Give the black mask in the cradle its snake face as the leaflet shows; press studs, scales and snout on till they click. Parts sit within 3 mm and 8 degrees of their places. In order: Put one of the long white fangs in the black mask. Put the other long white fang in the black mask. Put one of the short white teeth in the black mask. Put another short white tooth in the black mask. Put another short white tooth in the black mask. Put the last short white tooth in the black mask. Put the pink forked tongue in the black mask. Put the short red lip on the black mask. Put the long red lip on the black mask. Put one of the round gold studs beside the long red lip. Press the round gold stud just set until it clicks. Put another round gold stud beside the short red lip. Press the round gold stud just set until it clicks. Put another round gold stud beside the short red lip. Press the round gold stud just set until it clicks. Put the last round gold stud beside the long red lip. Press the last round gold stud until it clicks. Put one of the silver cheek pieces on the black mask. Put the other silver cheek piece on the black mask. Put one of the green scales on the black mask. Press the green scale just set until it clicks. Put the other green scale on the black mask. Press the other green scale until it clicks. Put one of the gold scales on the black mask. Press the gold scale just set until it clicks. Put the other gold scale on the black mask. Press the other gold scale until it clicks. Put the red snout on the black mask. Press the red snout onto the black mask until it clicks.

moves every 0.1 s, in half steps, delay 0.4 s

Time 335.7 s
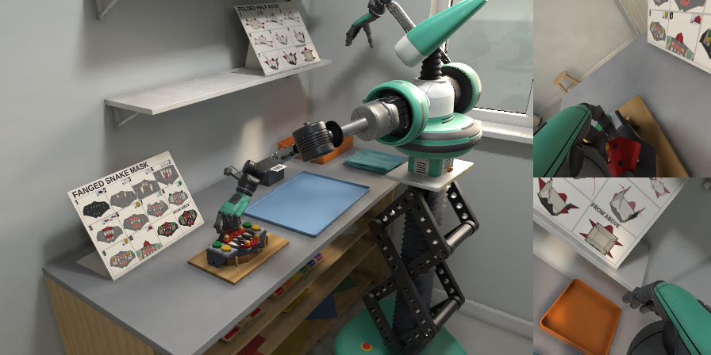C523 R604562766500600500421500562096t515488623i521606624m504606625r487607622l472604602e676575732 L467688575492600495560509579024t517480606i516425608m506456563r490457556l478458551e533598542

L500508498500500498500
hold
hold
Lt500487497i503514494
hold
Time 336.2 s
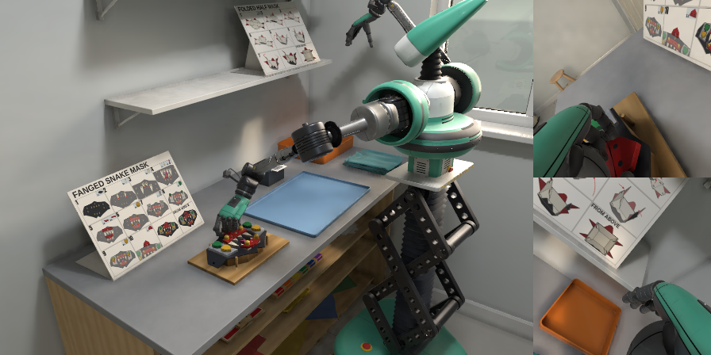C523 R604562766500600500421500562096t515488623i521606624m504606625r487607622l472604602e676575732 L467691576494600496561507579024t517480606i516425608m506456563r490457556l478458551e532598543

L500500502
L501502502
L502502500500498500500
hold
hold
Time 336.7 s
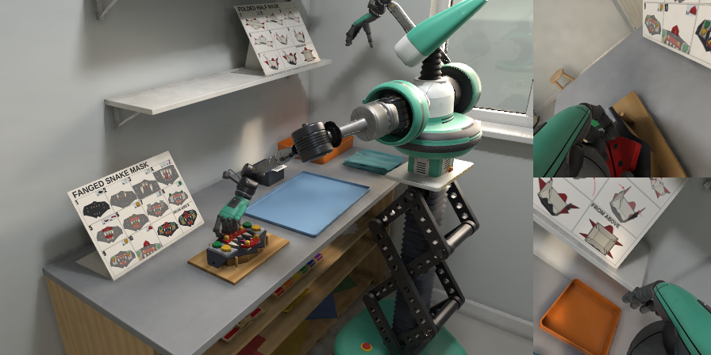C523 R604562766500600500421500562096t515488623i521606624m504606625r487607622l472604602e676575732 L467691575495600496561506579024t517480606i517425608m506456563r490457556l478458551e532598543

hold
L500502500500496500500
L500502500500492500500
L500504500
L500504500
L500504500
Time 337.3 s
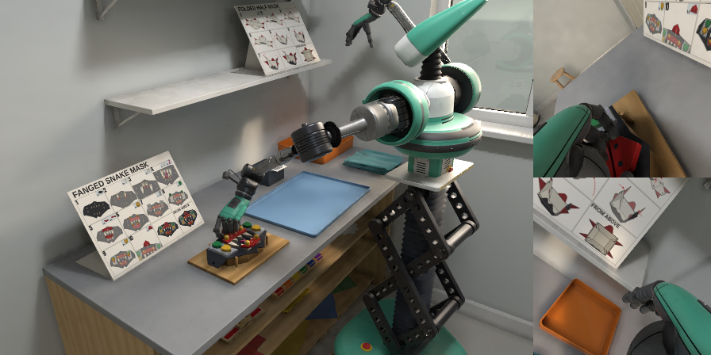C523 R604562766500600500421500562096t515488623i521606624m504606625r487607622l472604602e676575732 L467691576495600496560506580024t516480607i517425608m506456563r490457556l478458551e532599543

L500502500
hold
hold
Lt500494499i500508498
Lt500499500i500501500
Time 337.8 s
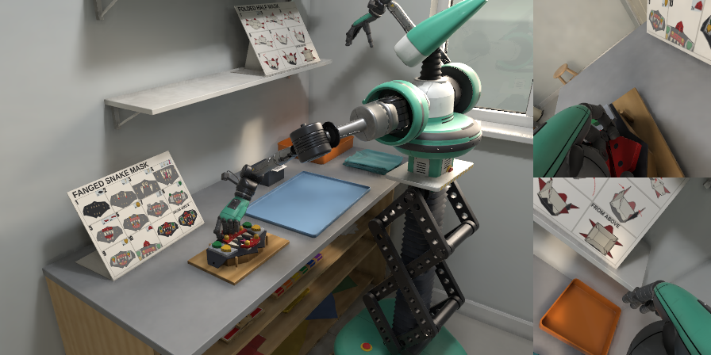C523 R604562766500600500421500562096t515488623i521606624m504606625r487607622l472604602e676575732 L467693576495600496557506582024t516480607i517425608m506456563r490457556l478458551e531599545

Lt499501500i500499500
Lt498501500i500498500
Lt498502501i500498500
L500496500t499502501
L500484498t500502501i500498499
L500472498t501502501i500499500
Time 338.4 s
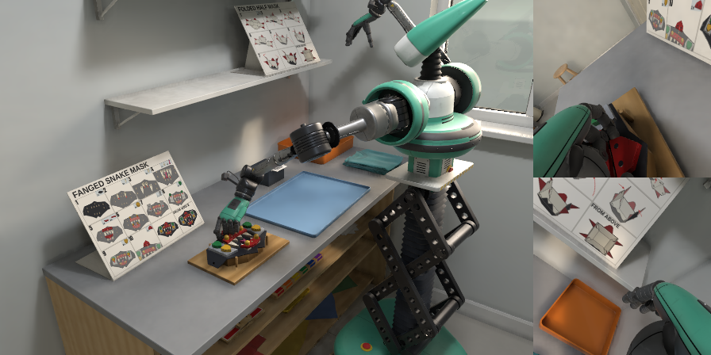C523 R604562766500600500421500562096t515488623i521606624m504606625r487607622l472604602e676575732 L467693576495600496557506582026t516481607i517424608m506456563r490457556l478458551e531599545

L500478500t501501500m500501505r500502504l500502503
Lt501501499i499500500m500500506l501503505
Lm500500506r500502507l501502506
Lm500500506r500500504
Lt500498499i500503500m500501505r500501506l500500504
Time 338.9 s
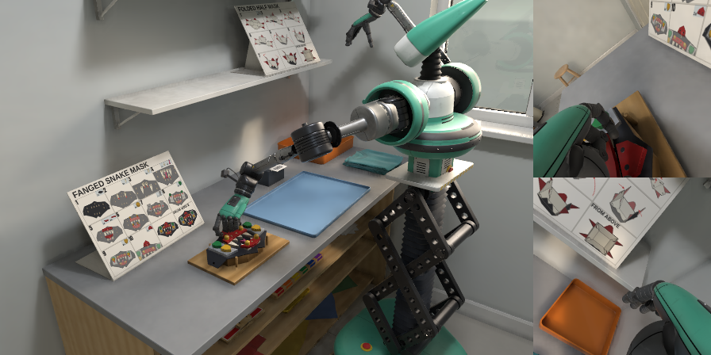C523 R604562766500600500421500562096t515488623i521606624m504606625r487607622l472604602e676575732 L467689575495600496557506582030t515484608i517422608m506456563r490457556l478458551e532598543

L500498498t500495499i500505500
Lm500500502
Lt501495500i501505500
L500502502i501505500
Li501505500
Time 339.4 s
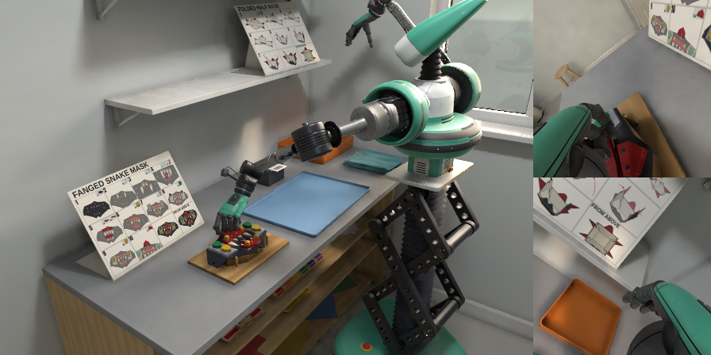C523 R604562766500600500421500562096t515488623i521606624m504606625r487607622l472604602e676575732 L467689576495600496557506582028t516483607i516423608m506457573r490460564l478461558e532598543

L498502500t500499500i500505500
L498502500t500498500i500505500
Lt500497500i500505500
Lt501496500i501505500
L500500500t501496500i501505500
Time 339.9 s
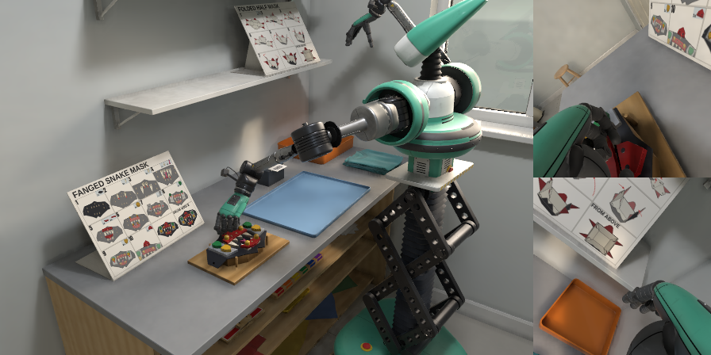C523 R604562766500600500421500562096t515488623i521606624m504606625r487607622l472604602e676575732 L467689576495600496557506582018t517477606i517431608m506457574r490460566l478461559e532598543

Lt501496500i501505500
L500502500t500497500i500505500
Lt500497500i500505500
L498500501t500496500i501505500
L498500501t500496500i501505500
